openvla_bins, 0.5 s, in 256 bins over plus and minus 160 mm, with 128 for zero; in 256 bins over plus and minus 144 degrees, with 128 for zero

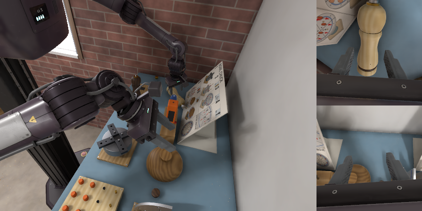R 32 83 450, 69 56 46, -6 67 -74, 60. L 106 -89 990, 8 53 84, -91 38 -15, 54. Base. Camera 680, 8 -73 -67

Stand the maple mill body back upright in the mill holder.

128 128 128 128 128 128 140 129 136 142 128 128 128 126 128 128 128
